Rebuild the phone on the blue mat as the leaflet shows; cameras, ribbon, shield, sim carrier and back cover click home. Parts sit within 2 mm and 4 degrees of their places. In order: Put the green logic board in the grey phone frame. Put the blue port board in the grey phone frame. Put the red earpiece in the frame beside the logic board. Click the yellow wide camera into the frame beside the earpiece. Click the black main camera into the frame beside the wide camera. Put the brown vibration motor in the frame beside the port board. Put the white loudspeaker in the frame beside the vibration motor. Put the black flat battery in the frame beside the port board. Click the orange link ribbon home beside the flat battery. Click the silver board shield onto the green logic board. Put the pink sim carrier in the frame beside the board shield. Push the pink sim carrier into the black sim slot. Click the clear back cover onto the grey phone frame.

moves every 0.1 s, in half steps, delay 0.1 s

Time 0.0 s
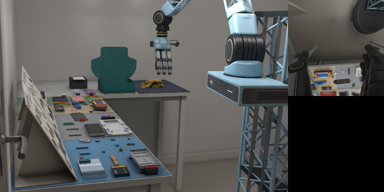C513 R526576775500600499517499402152t500408676i530590678m500590678r470590678e596433718

hold
R498500499
B500500499
B500500498
R499500497 B500500497
R498498496 B500500496
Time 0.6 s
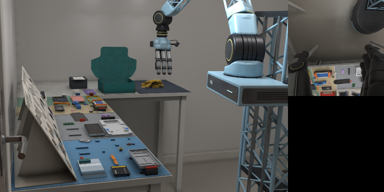C513 R526576775500600499517499401152t500408676i530590678m500590678r470590678e596433718

R496498495500498500500 B500500495
R495500497 B500500494
R493500496500498500500 B500500494
R490500494500498500500 B500500493
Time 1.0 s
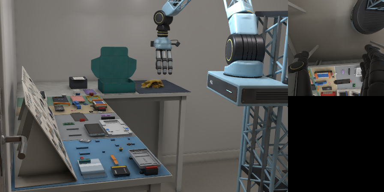C513 R527576775500600499517499401152t500408676i530590678m500590678r470590678e596433718

R489498491 B500500492
R490500490500498500500 B500500491
R487500490500496500500 B500500490
R485500489 B500500489
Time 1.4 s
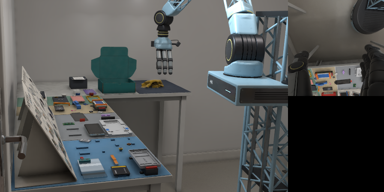C513 R528576776500600499516499401152t500408676i530590678m500590678r470590678e597433719

R484500488500496500500 B500500488
R483500486500496500500 B500500487
R480500483500496500500 B500500486
R478500482500496500500 B500500486
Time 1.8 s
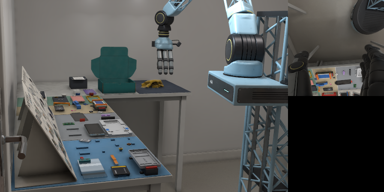C513 R529576777501600499515499401152t500408676i530590678m500590678r470590678e597433719

R478500482500494500500 B500500485
R476498481500494500500 B500500484
R474498480500494500500 B500500483
R473500479500494500500 B500500483
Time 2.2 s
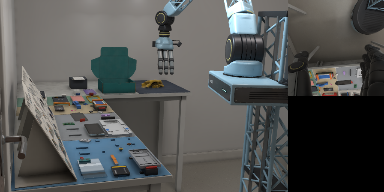C513 R530576777501600500515499401152t500408676i530590678m500590678r470590678e598433720

R471500478500494500500 B500500482
R471500478499494502500 B500500482
R469500477499492502500 B500500481
R470500476500492500500 B500500480
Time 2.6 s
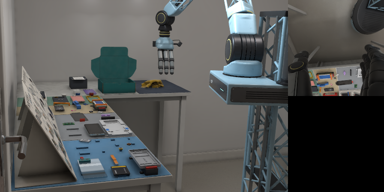C513 R530576778500600499514499401152t500408676i530590678m500590678r470590678e599433721

R467500476500492500500 B500500479
R466500475500492500500 B500500479
R464500474500492500500 B500500478
R463500472500492500500 B500500477
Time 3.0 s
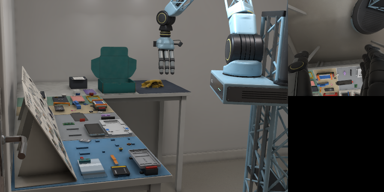C513 R531576778500600499514499401152t500408676i530590678m500590678r470590678e600433722

R463500472500492500500 B500500477
R463500472500492500500 B500500477
R460498472500492500500 B500500476
R457498470500492500500 B500500475
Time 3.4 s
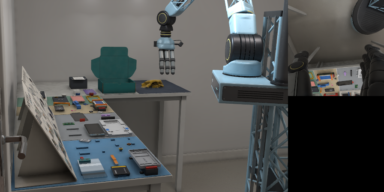C513 R532576779501600499513499401152t500408676i530590678m500590678r470590678e601433722

R458500469500490500500 B500500475
R458500469499490502500 B500500475
R458500469499490502500 B500500475
R456500468500490500500 B500500474
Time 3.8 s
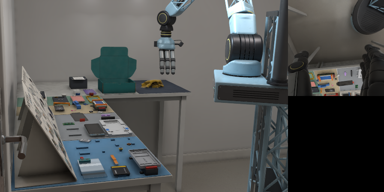C513 R532576779500600499513499401152t500408676i530590678m500590678r470590678e602433724

R455500467500490500500 B500500474
R455500467500490500500 B500500473
R456500468500490500500 B500500473
R455500467500490500500 B500500473
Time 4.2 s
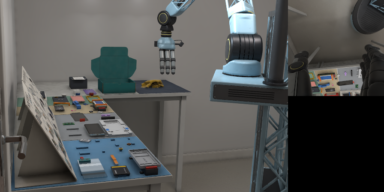C513 R533576779500600499512499401152t500408676i530590678m500590678r470590678e603433725

R453500466500490500500 B500500473
R453500466500490500500 B500500472
R453500466499488502500e484504504 B500500472
R453498466499488502500e485504505 B500500472
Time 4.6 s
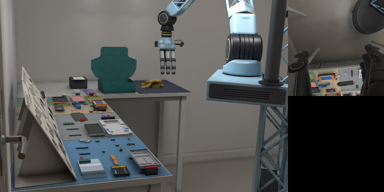C513 R533576780501600499512499401152t500408676i530590678m500590678r470590678e604433726

R451500465500490500500e482502503 B500500473
R451500465500490500500e477502500 B500500472
R449500464500490500500 B500500472
R452498467500490500500 B500500472
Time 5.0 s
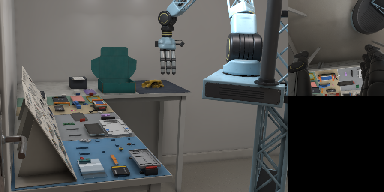C513 R533576780501600499512499401152t500408676i530590678m500590678r470590678e606433728

R451500465500488500500 B500500473
R451500465500488500500 B500500473
R451500465499488502500 B500500472
R452500467499490502500 B500500472
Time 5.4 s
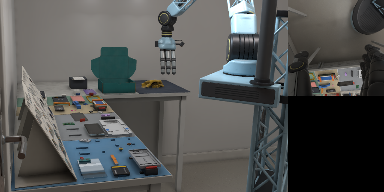C513 R533576780501600500512500401152t500408676i530590678m500590678r470590678e607433729

R453500466500490500500 B500500473
R453500466500490500500 B500500474
R451498465500488500500 B500500473
R455500467500490500500 B500500473
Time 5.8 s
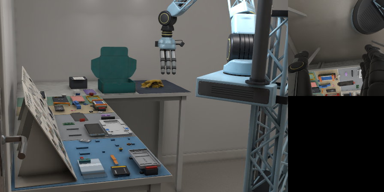C513 R533576780500600500512500401152t500408676i530590678m500590678r470590678e608433730

R454500468500490500500 B500500474
R453500466499490502500 B500500475
R453500466499490502500 B500500475
R455500467500490500500 B500500475
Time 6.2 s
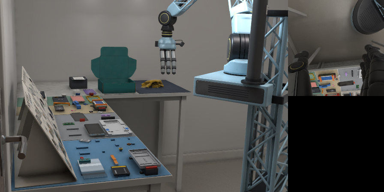C513 R533576780500600499512499401152t500408676i530590678m500590678r470590678e609434731

R455500469500490500500 B500500475
R456500468500490500500 B500500475
R458500469500490500500 B500500476
R457500470500490500500 B500500477
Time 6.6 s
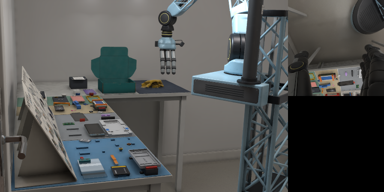C513 R533576780500600500512500401152t500408676i530590678m500590678r470590678e610434732

R457500470500490500500 B500500478
R459500471499490502500 B500500478
R461500471499492502500 B500500478
R460498472500492500500e484504507 B500500479
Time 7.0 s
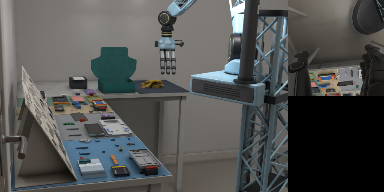C513 R533576780500600499512499401152t500408676i530590678m500590678r470590678e611434733

R460498472500492500500 B500500480
R462500473500492500500 B500500481
R464502474500492500500 B500500481
R466500475500492500500 B500500482
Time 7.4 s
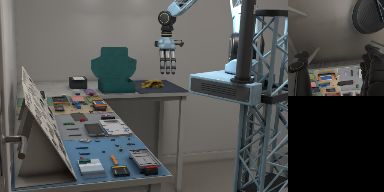C513 R533576779501600500512499401152t500408676i530590678m500590678r470590678e612435735

R466498475500492500500 B500500482
R467500476500492500500 B500500483
R469500477500492500500 B500500484
R471500478499494502500 B500500485
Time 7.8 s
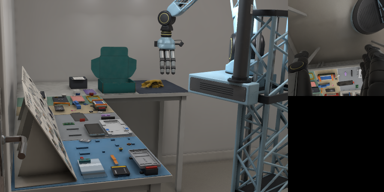C513 R532576779501600500513500401152t500408676i530590678m500590678r470590678e612435736

R473500479499494502500 B500500485
R473500479500494500500 B500500486
R473500482500494500500 B500500487
R473500482500494500500 B500500488
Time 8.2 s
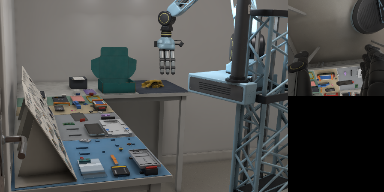C513 R532576778500600500513500401152t500408676i530590678m500590678r470590678e612435736

R477500484 B500500489
R479500485500496500500 B500500490
R480500486500496500500 B500500491
R483500486500494500500 B500500492
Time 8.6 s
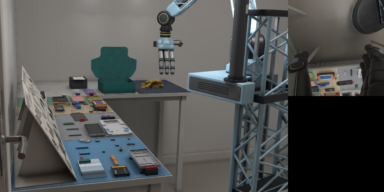C513 R531576778500600500513500401152t500408676i530590678m500590678r470590678e612435737

R485500487 B500500492
R484498488500496500500 B500500493
R486498492 B500500494
R488500493500498500500 B500500495
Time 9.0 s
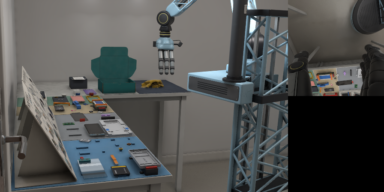C513 R530576778501600500514500401152t500408676i530590678m500590678r470590678e612435737

R489500491500498500500 B500500496
R491500492 B500500497
R492500493500498500500
R494500494
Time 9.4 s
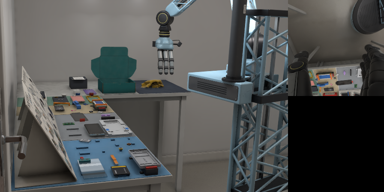C513 R529576777501600500514500401152t500408676i530590678m500590678r470590678e612435737

R480500483500494500500
R482498480 B502500500
R490500481500496500500 B504500500
R505500487 B507500500
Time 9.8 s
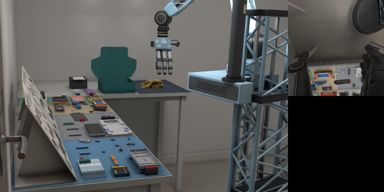C513 R526576774501600500517500401152t500408676i530590678m500590678r470590678e610435737

R511500485 B509500500
R512500484 B511500500
R514500480 B513500500
R516500477 B514500500
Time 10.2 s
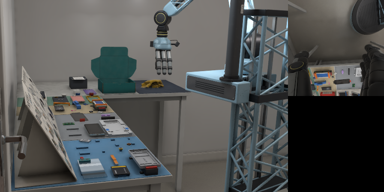C513 R526576775500600500517500402152t500408676i530590678m500590678r470590678e609433738

R518500473 B516500500
R519500472 B516500500
R518500473 B517500500
R518500473 B517500500
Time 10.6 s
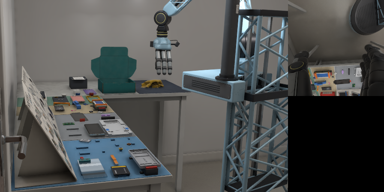C513 R526576774501600500517500402152t500408676i530590678m500590678r470590678e606430739

R519500472 B517500500
R518500473 B517500500
R518498473 B516500500
R516500477 B515500500
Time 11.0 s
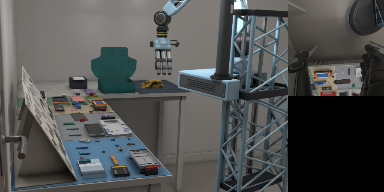C513 R526576775500600500517500402152t500408676i530590678m500590678r470590678e604428740

R515500479 B513500500
R513500482 B511500500
R511500485 B509500500
R509500489 B507500500
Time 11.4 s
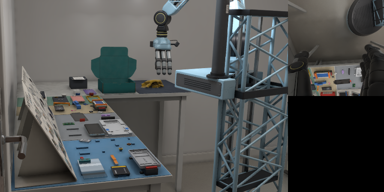C513 R526576775500600500517500402152t500408676i530590678m500590678r470590678e602426741

R505500491 B505500500
hold
R504500498 B501500501
R504498500 B500500502
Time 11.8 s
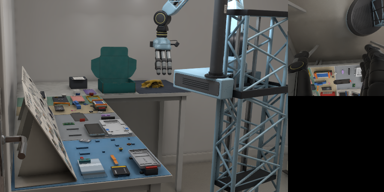C513 R526576775501600500517500402152t500408676i530590678m500590678r470590678e602425741

R505498503 B500500505
R504500505500502500500 B500500507
R506500506 B500500509
R509500508500502500500 B500500511
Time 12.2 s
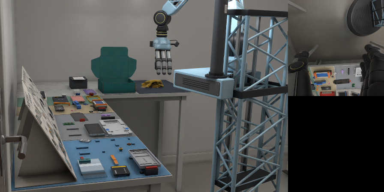C513 R526576774500600500518500402152t500408676i530590678m500590678r470590678e601425741

R513500510500504500500 B500500513
R515500511 B500500515
R518500513500504500500 B500500517
R521500515500506500500 B500500519
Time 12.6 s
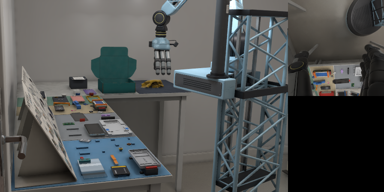C513 R524576773500600500520499402152t500408676i530590678m500590678r470590678e600425741

R522500518500508500500 B500500520
R523500520500508500500 B500500521
R528500523500508500500 B500500523
R531500523500508500500 B500500524
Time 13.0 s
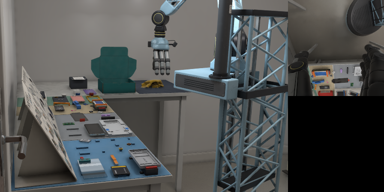C513 R523576772500600499520499402152t500408676i530590678m500590678r470590678e598425740

R533500524500508500500 B500500525
R533500526500508500500 B500500525
R534500529500510500500e522502501 B500500526
R536500530500510500500 B500500526
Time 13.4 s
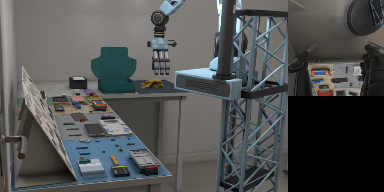C513 R522576771500600499521499402152t500408676i530590678m500590678r470590678e597425738

R536500530501510498500 B500500526
R539498529501510498500 B500500526
R539498529500510500500 B500500526
R539500529500510500500 B500500526
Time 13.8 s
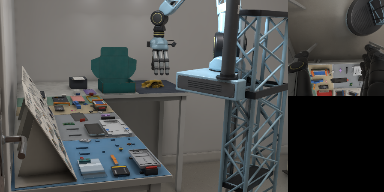C513 R522576771500600499521499402152t500408676i530590678m500590678r470590678e596425737

R536500530500510500500 B500500525
R534500529500510500500 B500500524
R536500530500510500500 B500500523
R537500528500510500500 B500500522
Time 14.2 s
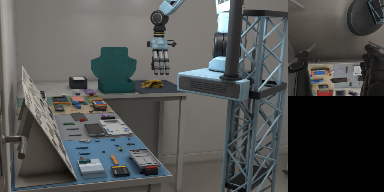C513 R522576771500600499521499402152t500408676i530590678m500590678r470590678e596424736

R533500526501510498500 B500500521
R532500525501508498500 B500500519
R530500524500508500500 B500500517
R528500523500508500500 B500500515
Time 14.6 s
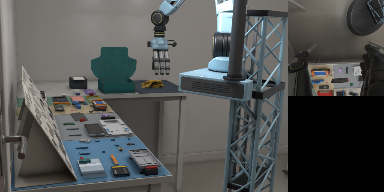C513 R523576772501600499521499402152t500408676i530590678m500590678r470590678e595424735

R526500520500508500500 B500500514
R522500518500506500500 B500500512
R520498517500506500500 B500500510
R519498515 B500500507
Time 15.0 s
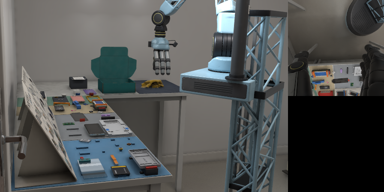C513 R524576773500600499520499402152t500408676i530590678m500590678r470590678e595424734

R515500511501504498500 B500500505
R511500509
R509500508500502500500
R508500507502502501500
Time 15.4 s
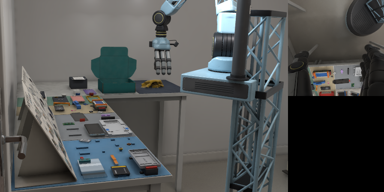C513 R525576774501600499518499402152t500408676i530590678m500590678r470590678e596424734

R505500503
R503500502500502500500
hold
hold
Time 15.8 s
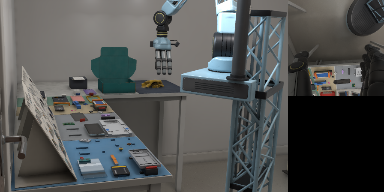C513 R526576775500600499517499401152t500408676i530590678m500590678r470590678e596424733

hold
hold
Ri500502499r500502499
Ri500510495r500510495
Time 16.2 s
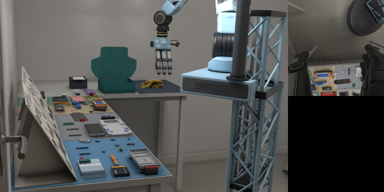C513 R527576775500600499517499401152t500408676i530591678m500590678r470591678e596424733

Ri500520490r500520490
Ri500523487r500523487
Ri500524484r500524484
hold
